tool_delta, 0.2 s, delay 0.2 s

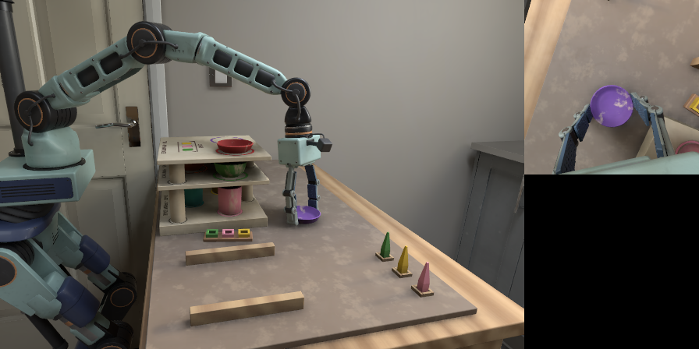R 107 332 771, 10 99 -9, -62 -1 -78, 82. Base. Camera 366, 1 30 95, 100 -2 0

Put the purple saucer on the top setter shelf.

R511500423500500500496 B500500500
